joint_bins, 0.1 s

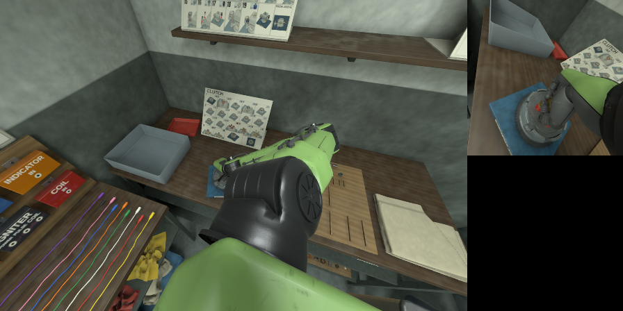R joints -45 61 122 -56 87, 300 -407 95, 2 -2 -100, 82 -57 3, 6, tips 17 32 107, 18 62 108, 7 43 74, -10 40 66. Torso joints 867. Base. Head -66 52. Camera 80 -69 765, 25 -56 -79, -91 -41 0

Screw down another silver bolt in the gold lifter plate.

123 136 126 139 127 15 128 128 128 128 128 128 128 128 128 128 128 128 128 128 128 128 128 128
